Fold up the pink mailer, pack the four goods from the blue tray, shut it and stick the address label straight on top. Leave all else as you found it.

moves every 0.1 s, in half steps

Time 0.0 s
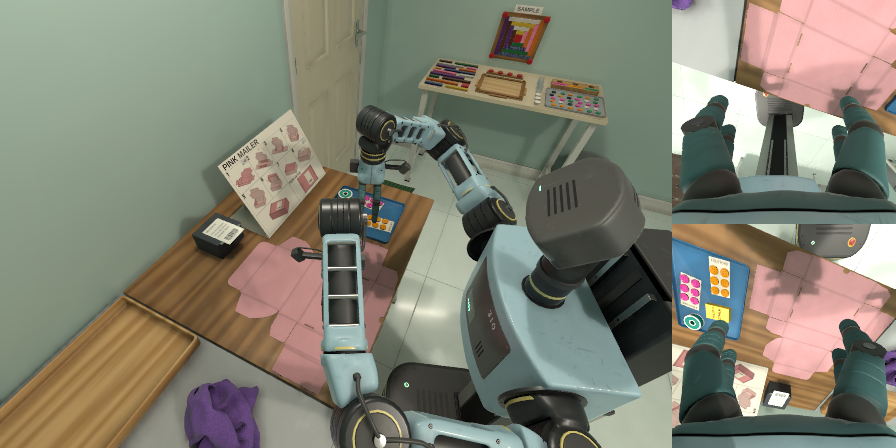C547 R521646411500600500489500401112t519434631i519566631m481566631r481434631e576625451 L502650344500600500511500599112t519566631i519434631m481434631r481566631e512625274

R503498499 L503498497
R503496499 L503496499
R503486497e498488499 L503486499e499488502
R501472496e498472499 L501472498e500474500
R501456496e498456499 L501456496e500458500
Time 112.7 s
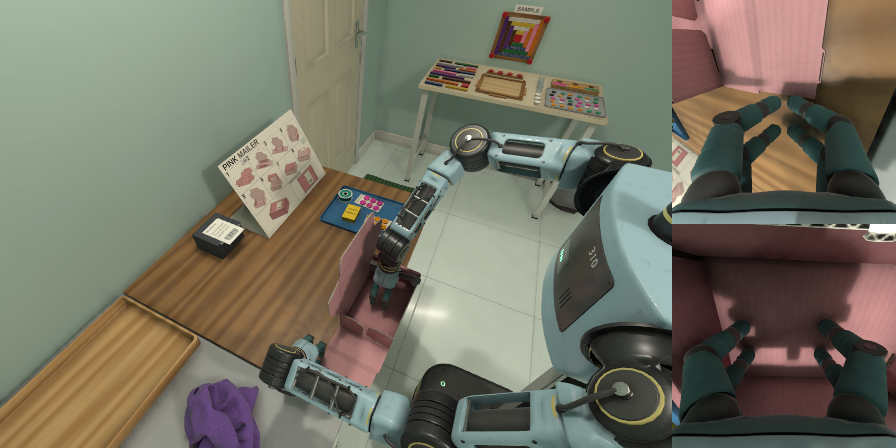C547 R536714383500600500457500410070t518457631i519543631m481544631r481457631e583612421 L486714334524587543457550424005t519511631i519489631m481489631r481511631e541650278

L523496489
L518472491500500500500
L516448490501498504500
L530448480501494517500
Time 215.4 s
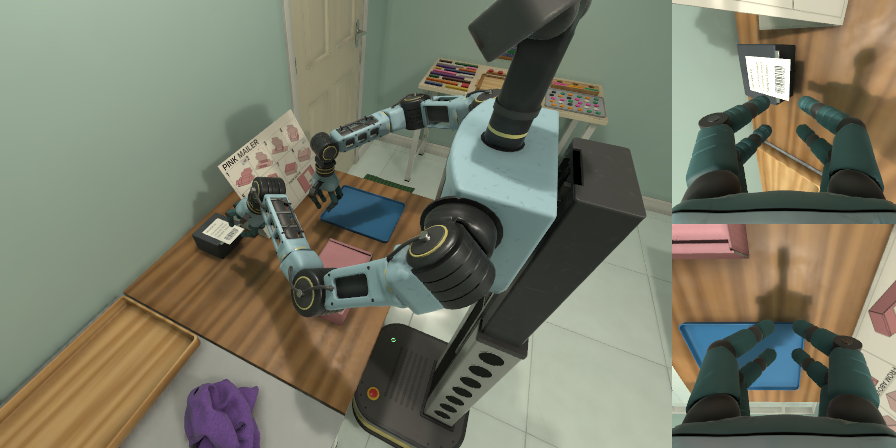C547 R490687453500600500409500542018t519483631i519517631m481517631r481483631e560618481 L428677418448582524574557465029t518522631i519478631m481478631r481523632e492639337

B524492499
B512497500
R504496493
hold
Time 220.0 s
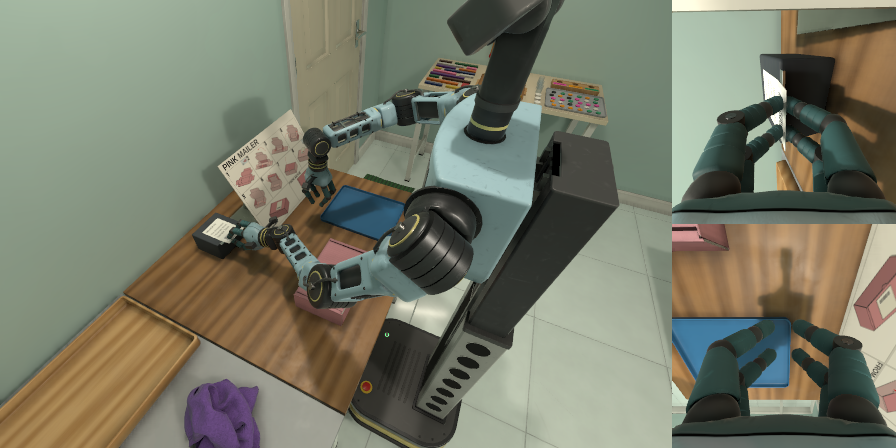C547 R485686457500600500409500542018t519483631i519517631m481517631r481483631e555618485 L417699426416537540533593484000t518504630i519494630m481494631r481505630e499647344

Lt500476484i500536471r500465471
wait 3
L506500496
L513494492
L521484488
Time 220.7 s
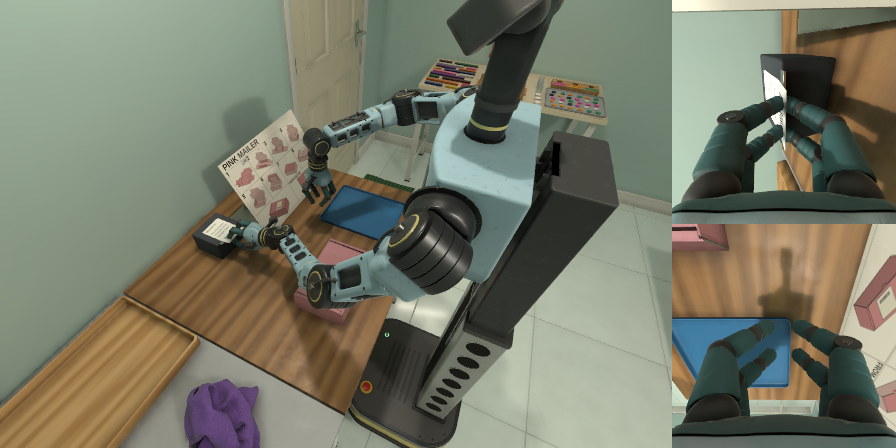C547 R485687457500600500409500542018t519483631i519517631m481517631r481483631e555618485 L417699426416537540533593484000t518504630i519494630m481494630r481504630e499647343

L528464484
L533442482e501516448
L528426484
L523422487
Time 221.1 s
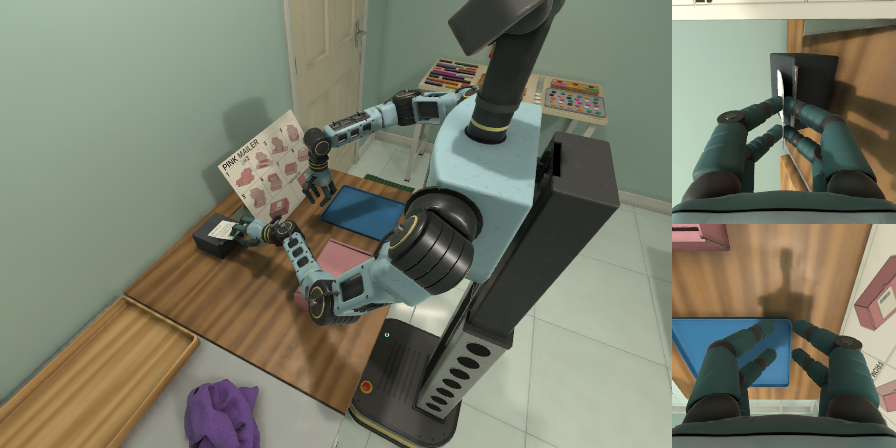C547 R485686457500600500409500542018t519483631i519517631m481517631r481483631e555618485 L422691424416537540534593484000t518504629i519494630m481494630r481504630e500650335

L520420490
L520424490
L516444490
L511466493
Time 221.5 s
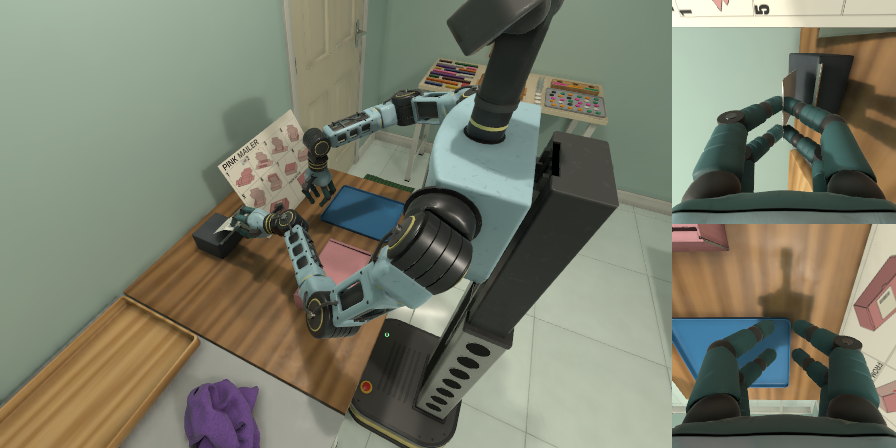C547 R485686457500600500409500542018t519483631i519517631m481517631r481483631e555618485 L425680423417538540534593484000t518504629i519494630m481494630r481504630e500651329

hold
hold
hold
B499500500
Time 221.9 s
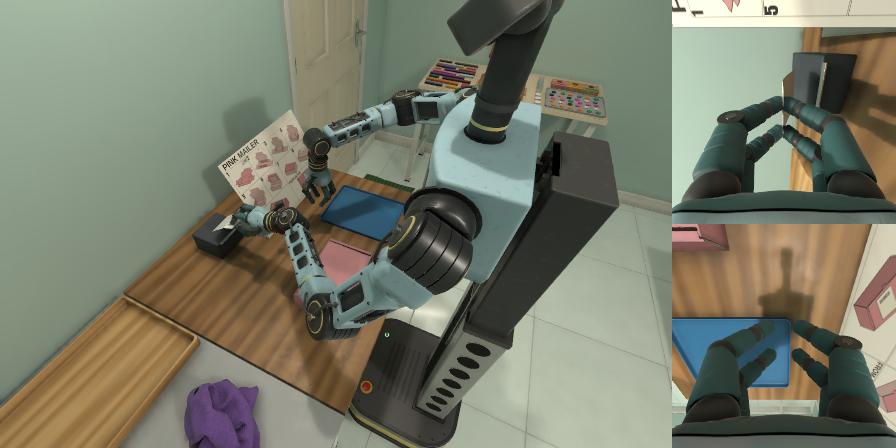C547 R485686457500600500409500542018t519483631i519517631m481517631r481483631e555618485 L425678422416537540534593484000t518504629i519494630m481494630r481504630e500651329

B491500500
L503498499 B477500500
B461500500
B450500500
